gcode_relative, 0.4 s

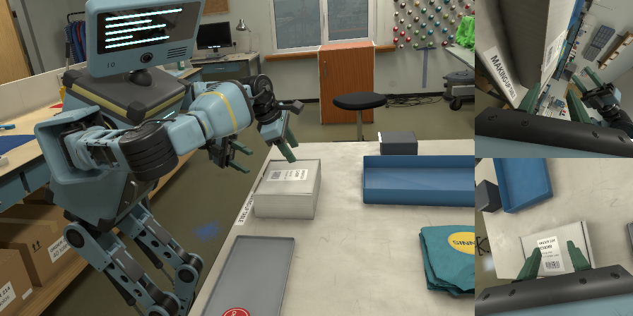R 585 -73 1028, 33 33 -88, 4 -94 -34, 51. L 433 -13 971, 84 -49 -23, 26 1 96, 50. Base. Camera 787 -1050 1412, -32 87 -36, 95 30 -12

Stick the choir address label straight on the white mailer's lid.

T1 G91 G1 X-15.4 Y-37.0 Z24.4
T2 G91 G1 X0.0 Y-0.7 Z0.5 A0.1 B0.1 C0.4 S50.2
